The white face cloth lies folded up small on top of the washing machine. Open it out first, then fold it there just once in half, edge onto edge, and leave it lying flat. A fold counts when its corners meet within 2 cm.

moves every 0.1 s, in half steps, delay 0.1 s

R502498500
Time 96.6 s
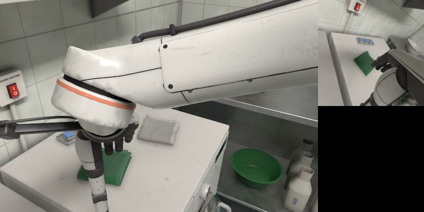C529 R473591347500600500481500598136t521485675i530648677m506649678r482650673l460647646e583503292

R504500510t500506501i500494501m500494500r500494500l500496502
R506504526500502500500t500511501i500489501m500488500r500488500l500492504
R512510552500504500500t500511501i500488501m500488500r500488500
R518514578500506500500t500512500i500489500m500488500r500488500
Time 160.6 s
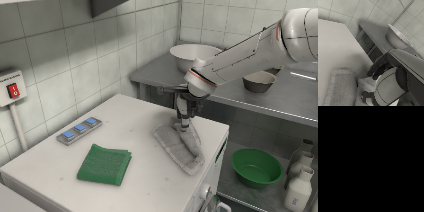C529 R525624444500599510498490599045t522533677i530600678m506600678r483601673l461601655e570511324

R500516498t500504500i500495500r500495500l500495500
R502506496t500504500i500495500m500495500r500495500l500495500
R502500494t500504500i500495500m500495500r500495500l500495500
R502498492t500504500i500495500r500495500l500495500
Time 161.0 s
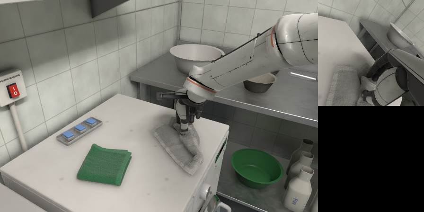C529 R525625444500599510498490599036t521537677i530594678m506594678r483595673l461596655e570511324

R502500492t500505500i500495500m500495500r500495500l500495500
R502500492t500505500i500495500m500495500r500495500l500495500
R502498494t500505500i500495500r500495500l500495500
R502498494t500504500i500495500m500495500r500495500l500495500
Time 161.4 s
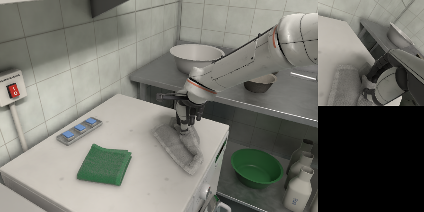C529 R525625442500599510498490599024t522543677i530588678m506589678r483589673l461590655e570511323

R502500492t500505500i500495500m500495500r500495500l500495500
R502500492t500505500i500495500m500495500r500495500l500495500
R502498492t500505500i500495500m500495500r500495500l500495500
R502498492t500505500i500494500m500495500r500495500l501495500
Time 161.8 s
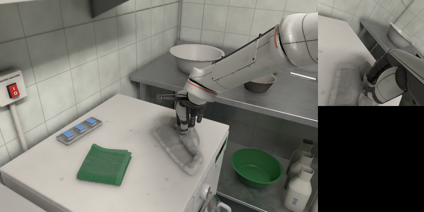C529 R525625441500599510498490599011t522550677i530581678m506582678r483582673l460582655e570510322

R502498492t500505500i500494500m500495500r500495500l501495500
R502498494t500505500i500494500m500495500r500495500l500495500
R502498494t500505500i500492499m500495500r500495500l500495500
R502500494t500506500i499491499m500495500r500495500l500495500
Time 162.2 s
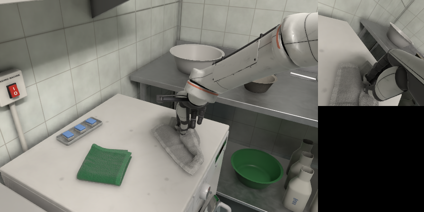C529 R525625440500599510498490599003t521553677i530578679m506577678r483576673l461577655e570510321

Rt500506499i499491498m500494499r500495500l500496500
Rt500502499i499495498m500494499r500495500
Rt501511497i499490497m500497499
Rt502524492i499484494m500495497
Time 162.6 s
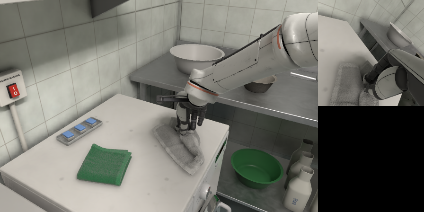C529 R525625440500599510498490599001t521553678i530577680m506573679r483570673l461573655e570510321

Rt504536486i498477491m501492495
Rt504539483i497475490m501491495
hold
hold
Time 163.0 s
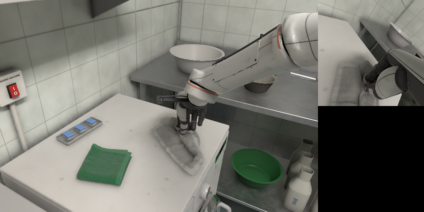C529 R525625439500599510498490599000t519555677i524577679m506573678r483570673l461573655e570510321

hold
R506492500
R512482500500504500500
R520466502498510500500
R526456504496514500500
